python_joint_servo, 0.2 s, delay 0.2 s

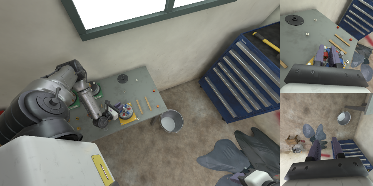R joints 98 56 -105 129 -92 80 -98, 400 -230 429, 0 0 -100, 16 99 0, 35. L joints 23 55 -113 106 -53 -92 -34, 241 349 102, 90 23 -37, 30 -94 14, 17. Torso joints 572. Base. Head 54 65. Camera 195 49 899, 25 34 -91, 81 -58 0
right.servo_j([1.713, 0.978, -1.835, 2.253, -1.605, 1.402, -1.708])
right.gripper.move(0.035)
left.servo_j([0.396, 0.967, -1.970, 1.851, -0.931, -1.607, -0.593])
left.gripper.move(0.017)
torso.move(0.572)
base.move(0.000, 0.000, 0.000)
head.move(0.950, 1.136)

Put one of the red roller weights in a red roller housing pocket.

left.servo_j([0.392, 0.957, -1.968, 1.835, -0.925, -1.602, -0.593])
left.gripper.move(0.015)
